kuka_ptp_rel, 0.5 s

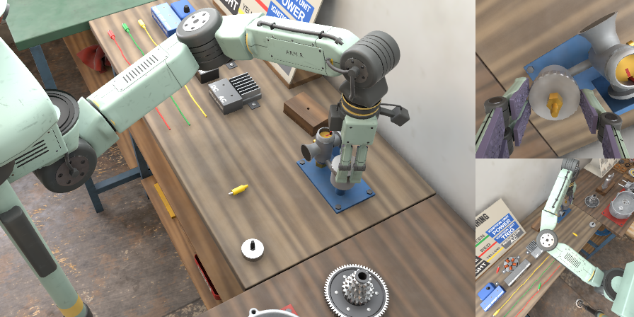R joints -2 105 73 82 -103 -108 139, 641 -355 952, 0 0 -100, 68 73 0, 54. Torso joints 558. Base. Camera 93 -710 1710, 40 50 -77, 77 -64 -2

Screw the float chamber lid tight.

PTP_REL {A1 -0.53, A2 1.72, A3 2.13, A4 0.03, A5 -2.13, A6 1.98, A7 -24.75}
GRIP(64.1)
SET_torso({t1 1.0})
